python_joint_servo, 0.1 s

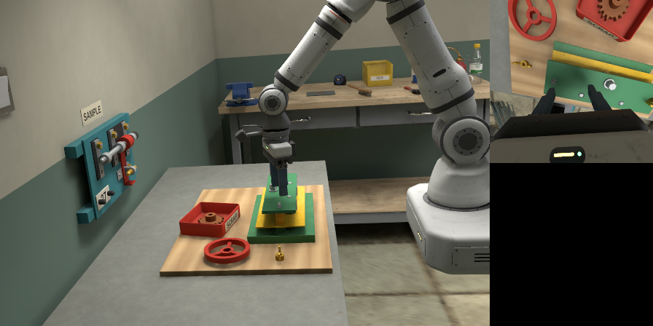R joints 0 19 120 -1 41 -20, 497 -5 145, 0 -1 -100, 33 -94 1, 64. Torso joints 509. Base. Camera 389 1242 589, 15 -95 -29, -99 -13 -8
arm.servo_j([0.008, 0.337, 2.097, -0.009, 0.708, -0.342])
arm.gripper.move(0.064)
torso.move(0.509)
base.move(0.000, 0.000, 0.000)

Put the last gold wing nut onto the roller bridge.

arm.servo_j([-0.116, 0.346, 2.093, -0.009, 0.703, -0.105])
